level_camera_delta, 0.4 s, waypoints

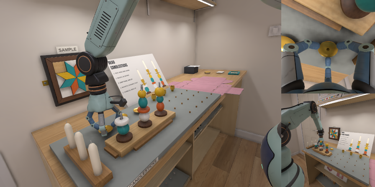R -158 280 454, 0 100 0, -75 0 -66, 48, tips 0 -32 134, 28 16 133, -28 16 133. Base. Camera 1109, -3 31 95, 100 9 0

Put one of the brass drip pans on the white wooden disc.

R500500500500500500481t500502499i493496497m507496497 B500500500
